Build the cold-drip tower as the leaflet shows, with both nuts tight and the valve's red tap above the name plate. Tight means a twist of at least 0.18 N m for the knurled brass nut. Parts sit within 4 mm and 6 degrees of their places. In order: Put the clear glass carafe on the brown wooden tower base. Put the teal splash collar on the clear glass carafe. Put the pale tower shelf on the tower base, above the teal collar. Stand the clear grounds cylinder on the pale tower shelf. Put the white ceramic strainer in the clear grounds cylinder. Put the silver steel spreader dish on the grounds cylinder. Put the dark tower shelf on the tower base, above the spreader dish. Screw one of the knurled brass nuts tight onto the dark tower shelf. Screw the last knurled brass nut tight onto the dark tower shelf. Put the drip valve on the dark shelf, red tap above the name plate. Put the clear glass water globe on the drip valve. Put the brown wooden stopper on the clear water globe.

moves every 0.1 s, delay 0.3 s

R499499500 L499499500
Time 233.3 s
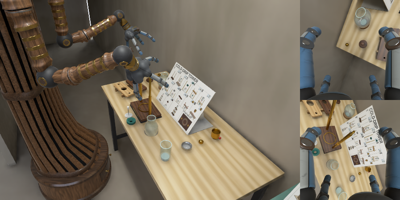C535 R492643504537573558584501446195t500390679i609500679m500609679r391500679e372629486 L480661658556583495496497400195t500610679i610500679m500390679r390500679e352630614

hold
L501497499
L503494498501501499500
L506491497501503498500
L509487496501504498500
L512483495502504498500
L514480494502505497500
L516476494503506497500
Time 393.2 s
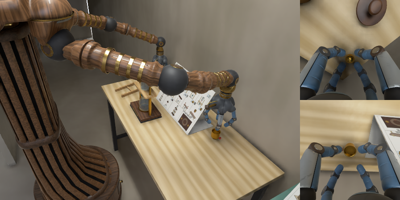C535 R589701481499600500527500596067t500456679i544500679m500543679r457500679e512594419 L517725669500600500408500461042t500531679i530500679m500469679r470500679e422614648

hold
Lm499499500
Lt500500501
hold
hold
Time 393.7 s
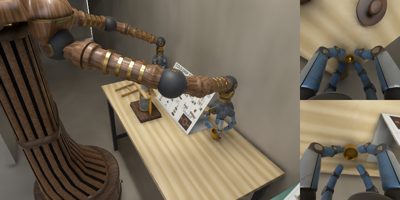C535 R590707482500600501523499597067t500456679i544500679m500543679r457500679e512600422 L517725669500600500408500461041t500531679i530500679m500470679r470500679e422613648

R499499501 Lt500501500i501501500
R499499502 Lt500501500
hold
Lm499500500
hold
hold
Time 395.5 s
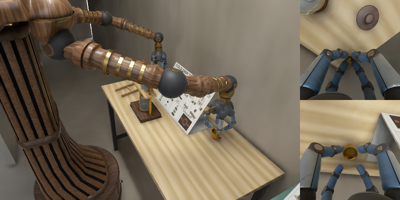C535 R590707482500600501523499597067t500456679i544500679m500543679r457500679e512599422 L515713665507600503409507459020t500519678i520500678m500480678r481500678e412605658

L486460466505493485500e470490512
L485461465505493485500e473494509
L486462465505493485500e477501506
L486464465502492487500e483506503
L486465465498490490500e490508500
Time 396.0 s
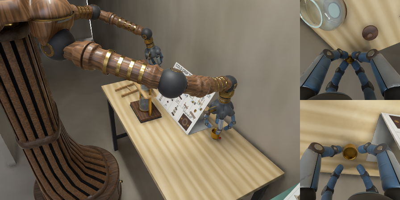C535 R590707482500600501523500597067t500456679i544500679m500543679r457500679e512600422 L510694650531594515420534450020t500519678i520500678m500480678r481500678e391597668

L486466465494488493500e496507499
L487467465491486495500
L486468465489486497500
L486469465489486498500e509509496
L486471464489486498500e512507496
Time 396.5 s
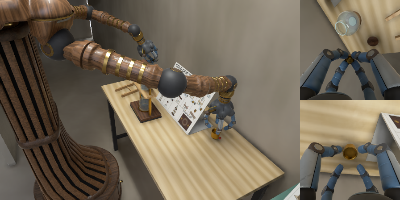C535 R590707482500600501523500597067t500456679i544500679m500543679r457500679e512600422 L502673631548585523440550438020t500519678i520500678m500480678r481500678e381599670

L486471463488486498500e515508494
L486471462489486500500e522506493
L487472460491487504500e535501491
L488472459492489509500e546494488
L489473457492491514500e553479487
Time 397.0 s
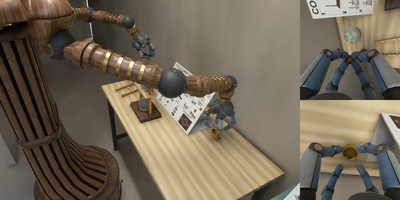C535 R590707482500600500523500597067t500456679i544500679m500543679r457500679e512600422 L495656611547586517463537415020t500519678i520500678m500480678r481500678e384604669

L489473456492492516500e554454488
L489473455493491516500e552444486
L489472455493491516500t500491495i487499493r513501493e548451481
L489473455492492516500e541458480
L490477461492493514500e533469481
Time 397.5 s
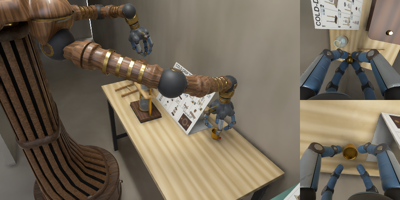C535 R590707482500600500523500597067t500456679i544500679m500543679r457500679e512600422 L487641588529595511477518404020t500519678i520500678m500480678r481500678e406594663

L492482469493494512500e523472484
L495493480495496508500e514478489
L497504490
L497505496
L498501499499500501500
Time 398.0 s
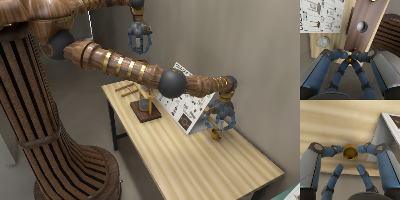C535 R590707482500600501523499597067t500456679i544500679m500543679r457500679e512600422 L481629566503600502490502401020t500519678i520500678m500480678r481500678e425571654

hold
hold
hold
hold
L499500501
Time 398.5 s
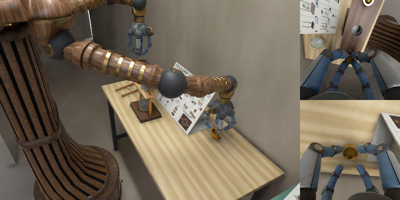C535 R590707482500600501523499597067t500456679i544500679m500543679r457500679e512600422 L480630564500600500491500400020t500519678i520500678m500480678r481500678e427569653

L499500502
hold
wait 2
Re501499509 L498504500
L498508500
L498514501500500499500
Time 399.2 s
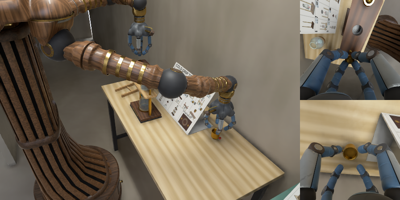C535 R590707482500600501523499597067t500456679i544500679m500543679r457500679e512600422 L480631564500600500491500400020t500519678i520500678m500480678r481500678e427570653

L498517502
L498514501
L498509500
L499505499
hold
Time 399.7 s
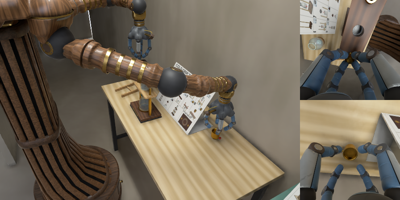C535 R590707482500600501523500597067t500456679i544500679m500543679r457500679e512599422 L480637564500600500491500400020t500519678i520500678m500480678r481500678e426573653

L499503500
L498505501
hold
hold
L498499500
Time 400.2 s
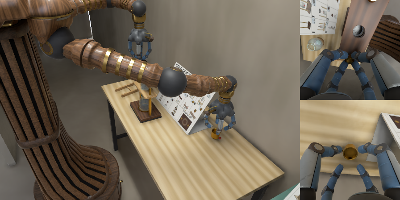C535 R590707482500600501523499597067t500456679i544500679m500543679r457500679e512599422 L480639564500600500491500400019t500519678i520499678m500479678r481500678e427574653

L498494500
L499485501
L498476501e500485500
L498478500
R498498500 L498486500
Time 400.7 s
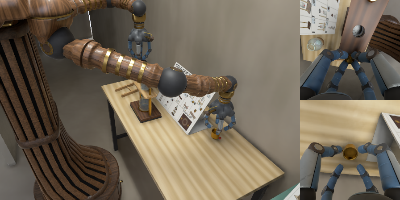C535 R590707482500600501523499597067t500456679i544500679m500543679r457500679e512599423 L480638564500600500491500400020t500519678i520500678m500479678r481500678e426574653

L499493500
hold
hold
hold
L498504501
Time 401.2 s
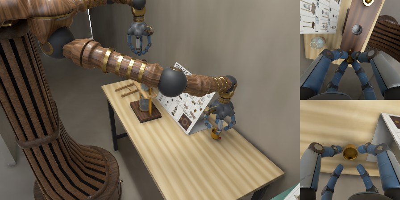C535 R590707482500600501523499597067t500456679i544500679m500543679r457500679e512599422 L480630564500600500491500400020t500519678i520500678m500479678r481500678e426569653

L498509501
L499515501
L499518501
L498516501
L498511500
